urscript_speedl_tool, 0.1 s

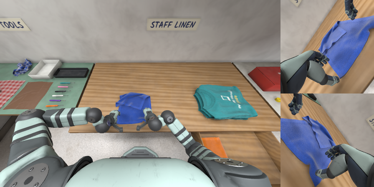R 39 649 253, -4 100 6, -16 -6 99, 52, tips 13 7 104, 17 72 105, 3 72 105, -10 72 102. L -158 650 236, 0 100 1, -12 1 -99, 54, tips 12 -6 105, 18 -72 106, 3 -72 105, -11 -73 102. Base. Head 0 55. Camera 1517, 0 82 57, 100 0 0

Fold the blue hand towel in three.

speedl(in_tool([-0.053, -0.045, 0.004, 0.12, -0.10, 0.30]), a=5) # right
rq_move(84) # right
set_thumb([0.000, 0.000, 0.000]) # right
set_index([0.000, 0.000, 0.000]) # right
set_middle([0.000, 0.000, 0.000]) # right
set_ring([0.000, 0.000, 0.000]) # right
speedl(in_tool([0.052, 0.023, 0.012, -0.03, 0.04, -0.32]), a=5) # left
rq_move(84) # left
set_thumb([0.000, 0.000, 0.000]) # left
set_index([0.000, 0.000, 0.000]) # left
set_middle([0.000, 0.000, 0.000]) # left
set_ring([0.000, 0.000, 0.000]) # left
set_base([0.000, 0.000, 0.00])
set_head([0.00, 0.00])
